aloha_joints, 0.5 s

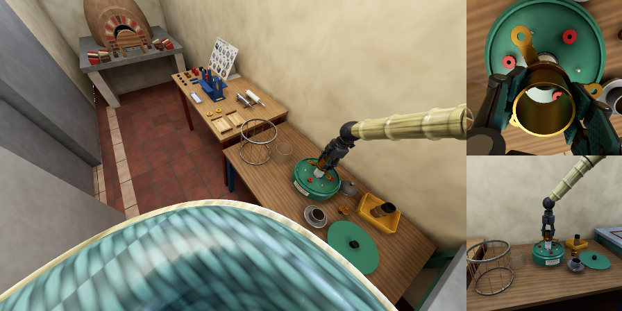R joints 112 6 32 85 -50 -43 103, 805 -11 923, -1 0 -100, -81 -59 0, 56. Torso joints 780. Base. Camera 106 49 1621, 46 40 -80, 66 -75 0
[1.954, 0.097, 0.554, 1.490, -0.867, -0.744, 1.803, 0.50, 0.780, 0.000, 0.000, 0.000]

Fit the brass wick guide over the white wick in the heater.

[1.950, 0.107, 0.552, 1.480, -0.869, -0.750, 1.815, 0.41, 0.781, 0.000, 0.000, 0.000]
